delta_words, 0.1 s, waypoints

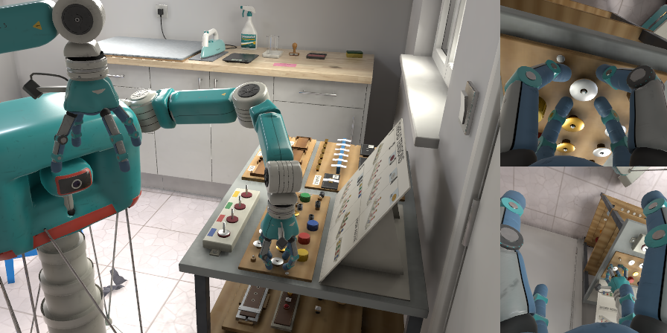R -245 293 678, 0 100 0, 67 0 75, 126, tips 0 -73 123, 72 0 123, 0 72 123, -72 0 123. L 73 626 840, -1 100 1, -72 0 -69, 38, tips 0 26 124, 25 0 123, 0 -25 123, -25 0 123. Base. Camera 1450, 1 42 91, 100 -2 0

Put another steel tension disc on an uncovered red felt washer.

R right 0 L right 0 tipaway 0 close 2t500497500i499500500m500502500r502500500 B499500500
